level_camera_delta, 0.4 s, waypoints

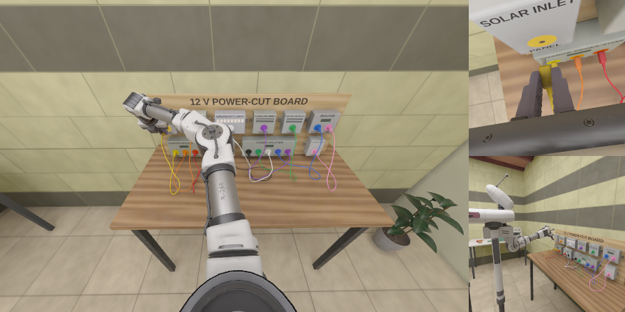R -348 408 661, -1 84 54, 100 1 1, 13. Base. Camera 1443, 0 65 76, 100 0 0

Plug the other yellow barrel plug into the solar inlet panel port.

R502500509499500500487
